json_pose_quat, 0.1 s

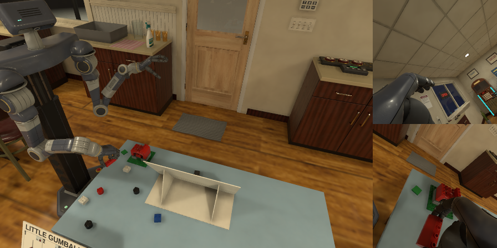R 362 -91 103, 1 0 -100, 27 96 0, 58, tips 15 12 125, 24 84 126, 6 84 125, -10 42 57, -22 41 51. L 467 390 448, 89 24 -37, -36 -9 -93, 96, tips 15 12 123, 21 -106 124, 4 -106 125, -13 -107 122, -28 -104 102. Base. Camera 982 -681 955, -25 75 -61, 94 33 3
{"right": {"position": [0.362, -0.091, 0.103], "rotation": [0.004, 0.135, 0.991, -0.001], "gripper": 0.058, "thumb": [0.015, 0.012, 0.125], "index": [0.024, 0.084, 0.126], "middle": [0.006, 0.084, 0.125], "ring": [-0.010, 0.042, 0.057], "little": [-0.022, 0.041, 0.051]}, "left": {"position": [0.467, 0.390, 0.448], "rotation": [0.445, -0.658, 0.505, -0.339], "gripper": 0.096, "thumb": [0.015, 0.012, 0.123], "index": [0.021, -0.106, 0.124], "middle": [0.004, -0.106, 0.125], "ring": [-0.013, -0.107, 0.122], "little": [-0.028, -0.104, 0.102]}, "base": [0.000, 0.000, 0.000]}

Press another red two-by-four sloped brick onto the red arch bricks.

{"right": {"position": [0.362, -0.091, 0.126], "rotation": [0.001, 0.134, 0.991, -0.001], "gripper": 0.043, "thumb": [0.017, 0.044, 0.118], "index": [0.023, 0.067, 0.124], "middle": [0.005, 0.068, 0.121], "little": [-0.021, 0.041, 0.051]}}
